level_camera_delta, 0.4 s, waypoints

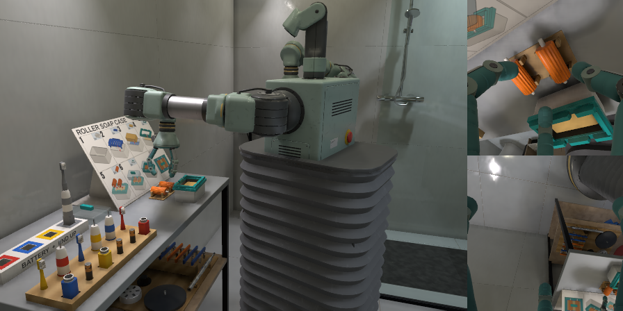R 235 202 1483, 0 100 0, -61 0 -79, 142, tips 0 -82 147, 71 41 147, -71 41 147. L -250 396 1242, -5 99 -16, 30 17 94, 64, tips 0 40 146, 35 -20 146, -35 -20 147. Base. Camera 475, 0 26 97, 100 0 0

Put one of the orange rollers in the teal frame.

R500500500500500500500 L496541495500500500499t500500500i499500501m499500501 B500500500
